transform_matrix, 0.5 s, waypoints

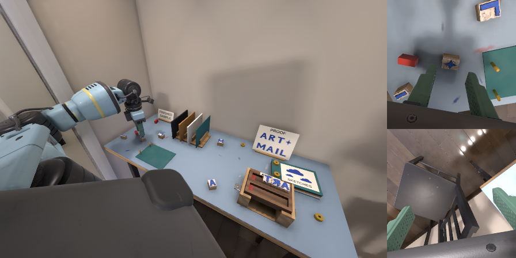R 388 -190 324, 0 0 -100, 0 100 0, 110. L 250 674 61, 0 0 -100, 4 -100 0, 41. Base. Head 57 35. Camera 173 74 454, 44 69 -57, 84 -54 0
right matrix: -1.000 0.001 0.000 0.388 0.001 1.000 0.002 -0.190 0.000 0.002 -1.000 0.324; gripper: 0.110
left matrix: 0.999 0.043 0.000 0.250 0.043 -0.999 -0.001 0.674 0.000 0.001 -1.000 0.061; gripper: 0.041
base: 0.000 0.000 0.000
head: 1.002 0.608

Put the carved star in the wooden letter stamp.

left matrix: 0.995 0.095 0.005 0.250 0.095 -0.995 0.008 0.676 0.006 -0.007 -1.000 0.035
head: 1.000 0.608
